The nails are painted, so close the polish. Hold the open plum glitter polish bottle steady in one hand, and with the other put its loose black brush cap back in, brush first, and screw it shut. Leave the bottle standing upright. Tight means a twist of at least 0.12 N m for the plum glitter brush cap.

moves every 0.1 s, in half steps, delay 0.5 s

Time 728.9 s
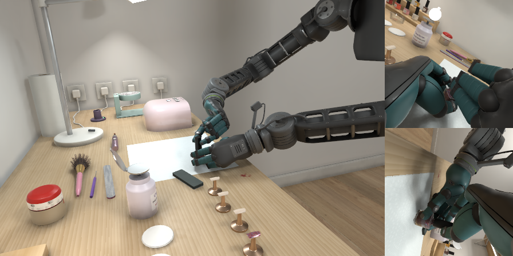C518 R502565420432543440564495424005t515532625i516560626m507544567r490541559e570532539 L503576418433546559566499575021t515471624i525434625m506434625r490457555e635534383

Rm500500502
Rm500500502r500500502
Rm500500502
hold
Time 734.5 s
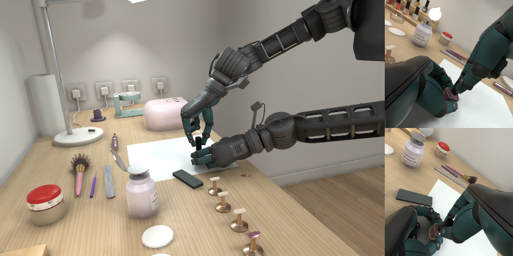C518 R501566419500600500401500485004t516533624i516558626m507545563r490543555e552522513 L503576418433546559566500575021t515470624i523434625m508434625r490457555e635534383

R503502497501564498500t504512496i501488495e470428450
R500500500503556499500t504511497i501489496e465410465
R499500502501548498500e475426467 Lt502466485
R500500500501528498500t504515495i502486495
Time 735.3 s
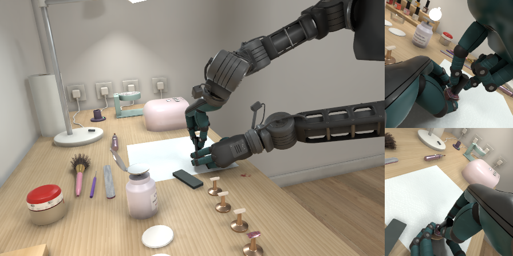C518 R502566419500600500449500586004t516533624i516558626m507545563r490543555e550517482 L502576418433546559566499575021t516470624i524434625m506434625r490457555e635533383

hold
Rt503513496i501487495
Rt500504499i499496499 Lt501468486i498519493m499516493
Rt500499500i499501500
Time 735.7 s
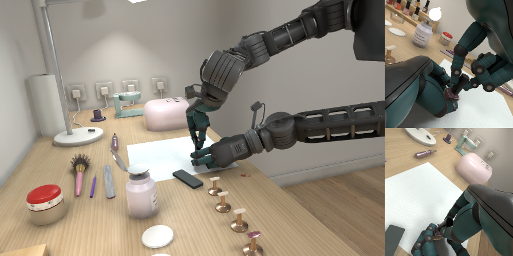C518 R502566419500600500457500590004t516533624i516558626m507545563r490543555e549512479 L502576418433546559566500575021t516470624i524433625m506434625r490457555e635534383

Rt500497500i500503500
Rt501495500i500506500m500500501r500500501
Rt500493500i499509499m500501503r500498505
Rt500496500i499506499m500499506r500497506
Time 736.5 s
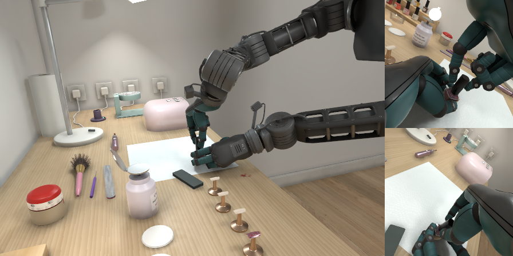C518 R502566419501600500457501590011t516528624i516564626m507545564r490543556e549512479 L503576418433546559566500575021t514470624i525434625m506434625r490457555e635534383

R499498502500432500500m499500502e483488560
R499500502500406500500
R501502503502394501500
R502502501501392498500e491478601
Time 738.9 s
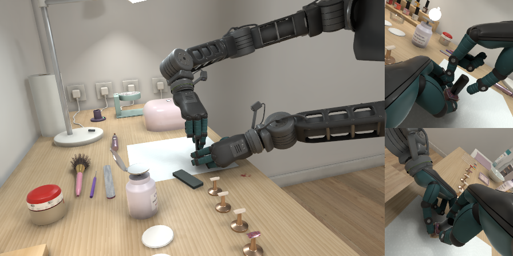C518 R501565418501600500541499409015t515525624i515568626m506543574r490540566e544505509 L503576418433546559566500575021t515470624i523434625m506434625r490457555e635534383

hold
Lt503468486i497519493
hold
hold
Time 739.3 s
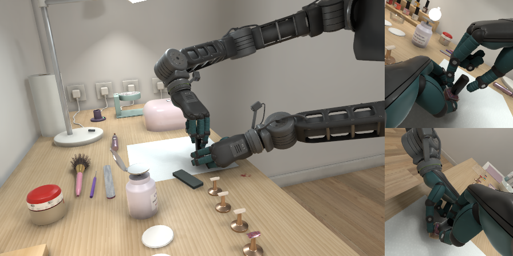C518 R501565418500600499551499414015t515525624i515568626m506543574r490540566e544506504 L503576418433546559566500575021t515470624i524434625m506434625r490457555e635534383

hold
hold
hold
hold
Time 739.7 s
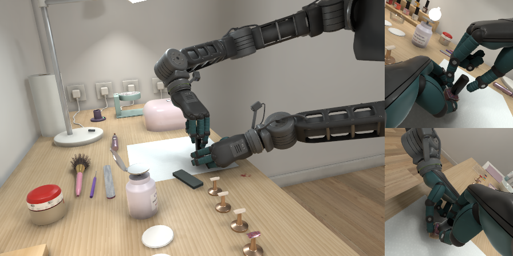C518 R501565418500600499551499414015t515525624i515568626m506543574r490540566e544506504 L503576418433546559566500575021t515470624i523434625m506434625r490457555e635534383

R500500500500506500500t500505500i500494500
R500500500500510500500t500510500
R502500501500508500500t499504500i500494500
Rt500504500i501494500
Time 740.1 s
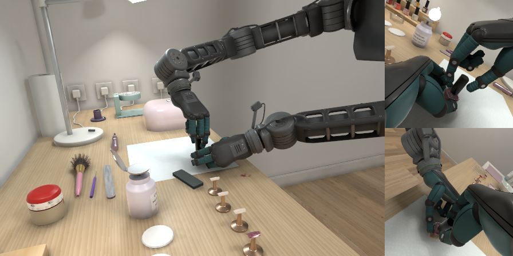C518 R501565418500600499551499414015t515525624i515568626m506543574r490540566e544506504 L503576418433546559566500575021t514470624i523434625m506434625r490457555e635534383

R501502498500502500500t500502499i500496499
R500502500t502516495i503483494m500500498r500500498
R500502500502512501500t503528488i505472487m501500497r500500497
R502500501502526501500t504534484i506468483r500500497
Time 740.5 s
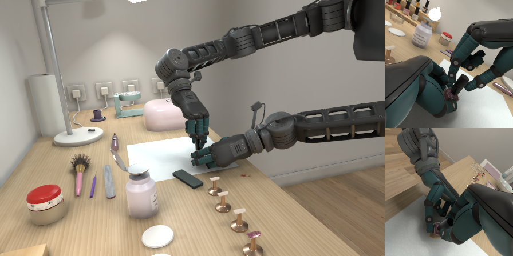C518 R501565418500600499547499412007t515532624i515563626m506543574r490540566e544506505 L503576418433546559566500575021t514470624i523434625m506434625r490457555e635534383

R501500503500554500500m500500497r500500497
R499500502500578500500i506468483m500500497r500500497
R501500503500586500500t505531486i506470484m500500497r500500497
R502500501497580501500t505528488i505472486m500500497r500501497e505476548
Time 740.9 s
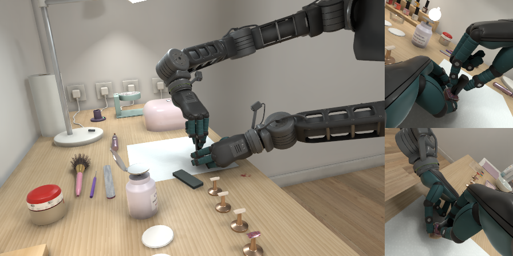C518 R501565418500600499545499411003t515533624i516559625m506544573r490540565e544506506 L503576418433546559566500575021t514470624i523434625m506434625r490457555e635534383

R500500500497576501500t504525490i505475489m500500497r500501497
R500500500498574499500t504523491i504478490m500500497
R501500498498576499500t504522492i504479491m500500497r500501498
R501500498500576500500t503520493i503480492m500500497
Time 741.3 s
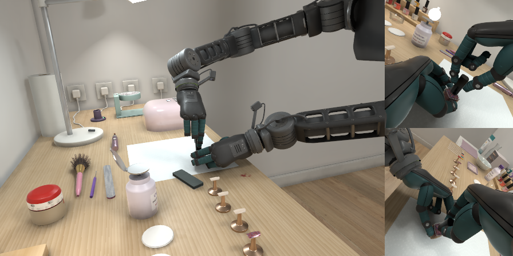C518 R501565418500600501505501400002t514534624i516559625m506544569r490540561e545505515 L503576418433546559566500575021t514470624i523434625m506434625r490457555e635534383

R500500500500582500500t504520493m500501498r500501499
R500500500500590500500t506519493i500481492r500501499
R501500498499598502500
R499498497499602502500t507519493i503482493
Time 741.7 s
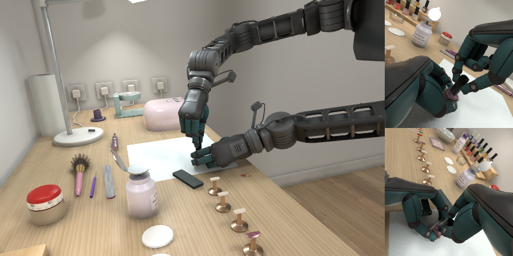C518 R501565419500600500454500411002t514534624i518559625m507544565r490541557e546501522 L503576418433546559566500575021t514470624i523434625m506434625r490457555e635534383

R498498499499606502500t506521492i504481492
R500498500500608500500
R501498498500608500500t505522492i502480491e500518400
R499498497500608500500t506522491i501479490
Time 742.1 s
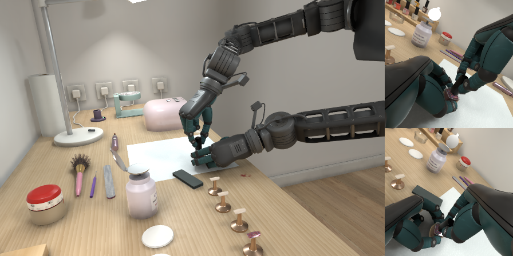C518 R501565419501600500412501452003t513534624i516559625m507545563r490543556e546503520 L503576418433546559566500575021t514470624i523434625m506434625r490457555e635534383

R499498497500608500500t507523491i503478491
R501498498500608500500t506524490i504478490
R503498499502582501500t507525490i502476489 Lt501467486
R501498498503542499500
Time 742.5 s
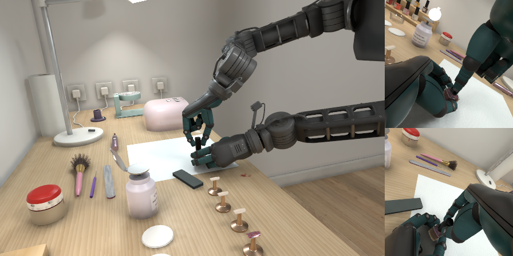C518 R502566419501600500403501524002t514534624i519559625m507545563r490543555e545508505 L503576418433546559566500575021t515470624i523434625m506434625r490457555e635534383

Rt509524490e501492487
Rt508524490i503478490
Rt507523491i504480491
R500498500t506522492
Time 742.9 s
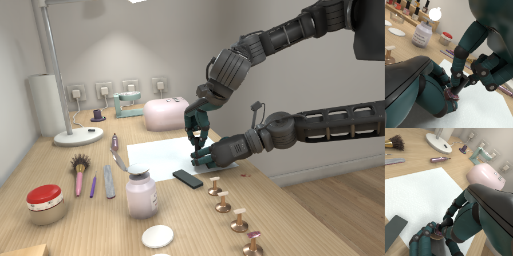C518 R502566418500600500445500584002t513535623i520559625m507545563r490543555e547512485 L503576418433546559566500575021t515470624i523434625m506434625r490457555e635533384

Rt505520493i499479491
Rt502510497i498489496
Rt500500499i501500500
Rt500498499i504502500
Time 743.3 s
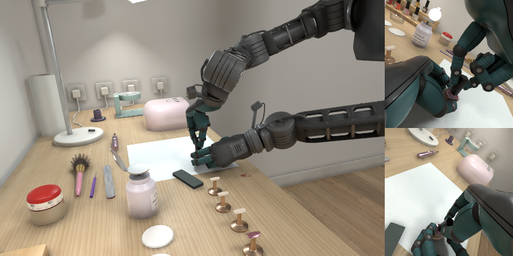C518 R502566419501600501454500589002t516534624i519559625m507545563r490543555e549512479 L503576418433546559566500575021t514470624i523434625m506434625r490457555e635534383

Rt500496500i502504500
Rt500493500i500507500m500499503r500499503
Ri497506500m500499507r500499505
Rm500498507r500499506
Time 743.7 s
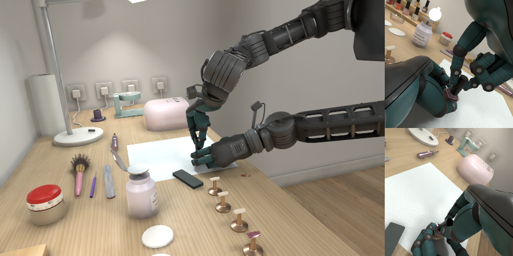C518 R502566418501600501454500589004t516533624i517559625m507545563r490543555e548512479 L503576418433546559566500575021t514470624i523434625m506434625r490457555e635533383

Ri497501500m500500506r500499506
R502500501500490500500m500500504r500499505
R502500501500474500500t499500501i498500500m500501503
R499500502500448500500i499500500r500499502
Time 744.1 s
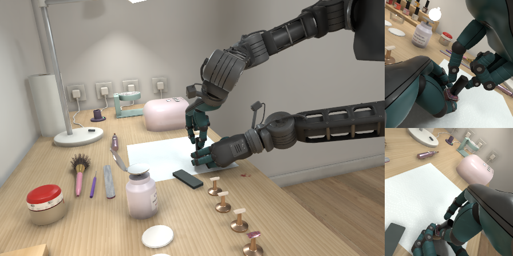C518 R502565418501600500454500589012t516528624i520565626m507544565r490542557e548512479 L503576418433546559566500575021t514470624i523434625m506434625r490457555e635534383

R499500502498418499500 Lt503468486
R501502503500398500500e483482599
R501502503501392498500
R500500500501392498500
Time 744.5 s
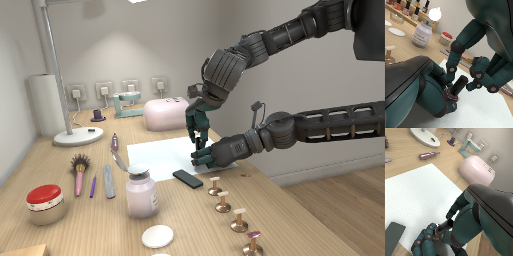C518 R502565418501600500450500587015t516525624i516568626m507543573r490541565e548512480 L503576418433546559566500575021t514470624i523434625m506434625r490457555e635534383

R500500500501392498500e501476598
R502502501498390499500
R502500501498390499500
R502500501498398499500
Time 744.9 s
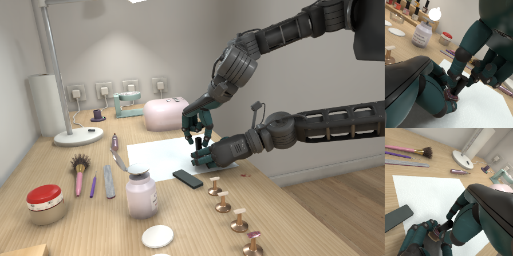C518 R501565419500600500410500544015t515525625i515568626m507544574r490540566e545510494 L503576418433546559566500575021t514470624i523434625m506434625r490457555e635534383

R500500500499410497500e504474537
R498502499499418497500
R496498498498422499500
R500500500498426499500
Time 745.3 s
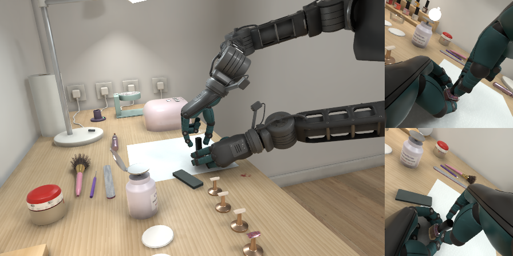C518 R501565419500600501405500469015t515525625i515568626m507544574r490540566e545505513 L503576418433546559566500575021t514470624i523434625m506434625r490457555e635534383

R500498500500426500500
R500500500500424500500
R501500498500422500500
R501502498501420498500
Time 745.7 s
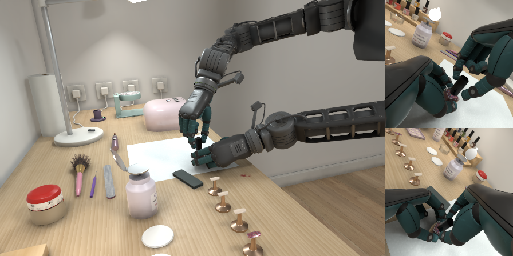C518 R501565419500600501442501418015t515525625i515568626m507544574r490540566e546501522 L503576418433546559566500575021t514470624i523434625m506434625r490457555e635533383

R501502498501408498500
R503500499500406500500
R503498499498438499500
R502498501500476500500
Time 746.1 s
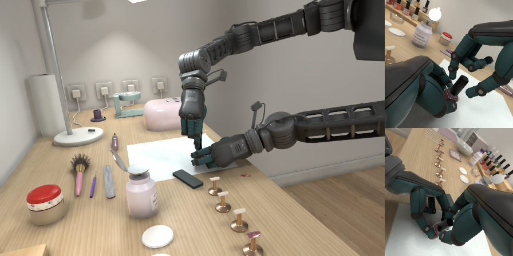C518 R501565419500600500491500400015t515525625i515568626m507544574r490540566e546502520 L503576418433546559566500575021t514470624i523434625m506434625r490457555e635534383

hold
hold
hold
hold
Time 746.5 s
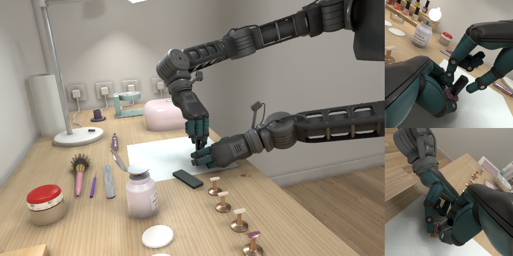C518 R502565418501600499550499413015t515525625i515568626m507544574r490540566e544506506 L503576418433546559566500575021t514470624i523434625m506434625r490457555e635534383

hold
hold
hold
hold
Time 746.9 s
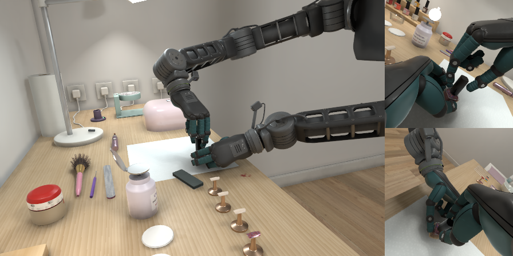C518 R501565418501600500553499415015t515525625i515568626m507544574r490540566e544506503 L503576418433546559566500575021t514470624i523434625m506434625r490457555e635534383

hold
hold
hold
hold
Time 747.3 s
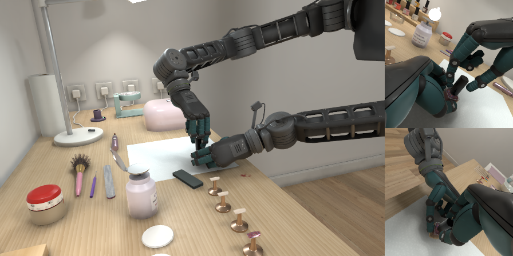C518 R501565418501600500553500415015t515525625i515568626m507544574r490540566e544506503 L503576418433546559566500575021t514470624i523434625m506434625r490457555e635534383

hold
R500502500500506500500t500506500i500495500
R500502500500512500500
R502500501t500506500i500494500
